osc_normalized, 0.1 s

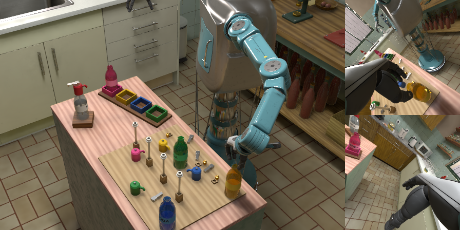R 357 -426 1124, 0 0 -100, 100 0 0, 96, tips 15 -12 123, 21 106 124, 4 106 125. L 191 668 1056, 0 0 -100, -17 99 0, 38, tips 15 -20 125, 24 -73 125, 6 -73 125. Base. Camera 609 1622 2098, -16 -76 -63, -98 20 0

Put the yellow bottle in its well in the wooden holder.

[0.000, 0.000, 0.000, 0.000, 0.000, 0.000, -1.00, 0.000, 0.000, 0.000, 0.000, 0.000, 0.000, 0.000, 0.000, 0.000, -0.002, -0.002, -0.051, 0.000, 0.000, 0.000, 0.21, 0.000, 0.000, 0.000, 0.000, 0.000, 0.000, 0.000, 0.000, 0.000, 0.000, 0.000, 0.000]
